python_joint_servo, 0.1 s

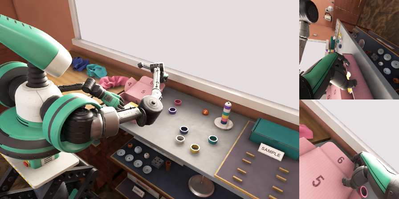R joints 84 19 -64 59 58 -57 21, 723 -54 902, 5 13 -99, 95 30 8, 32, tips 15 16 124, 15 82 125, 6 44 69, -10 40 61, -21 40 55. L joints 47 41 -57 129 41 -60 -29, 440 -9 855, 58 -2 -82, 1 100 -1, 36, tips 16 -12 125, 15 -82 125, 6 -44 74, -10 -40 66, -22 -39 59. Torso joints 202. Base. Camera -231 -737 1590, 65 51 -56, 62 -79 0
right.servo_j([1.460, 0.332, -1.124, 1.038, 1.016, -0.996, 0.372])
right.gripper.move(0.032)
right.move_thumb(0.015, 0.016, 0.124)
right.move_index(0.015, 0.082, 0.125)
right.move_middle(0.006, 0.044, 0.069)
right.move_ring(-0.010, 0.040, 0.061)
right.move_little(-0.021, 0.040, 0.055)
left.servo_j([0.827, 0.709, -0.988, 2.257, 0.708, -1.051, -0.512])
left.gripper.move(0.036)
left.move_thumb(0.016, -0.012, 0.125)
left.move_index(0.015, -0.082, 0.125)
left.move_middle(0.006, -0.044, 0.074)
left.move_ring(-0.010, -0.040, 0.066)
left.move_little(-0.022, -0.039, 0.059)
torso.move(0.202)
base.move(0.000, 0.000, 0.000)

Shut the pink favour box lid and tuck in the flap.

right.servo_j([1.398, 0.415, -1.124, 1.201, 0.909, -0.900, 0.485])
right.gripper.move(0.014)
right.move_thumb(0.015, 0.022, 0.124)
right.move_index(0.016, 0.072, 0.125)
right.move_middle(0.006, 0.044, 0.066)
right.move_ring(-0.010, 0.040, 0.059)
right.move_little(-0.021, 0.040, 0.053)
left.servo_j([0.827, 0.709, -0.988, 2.254, 0.707, -1.050, -0.514])
left.move_thumb(0.014, -0.012, 0.124)
left.move_index(0.015, -0.081, 0.125)
left.move_little(-0.021, -0.040, 0.060)
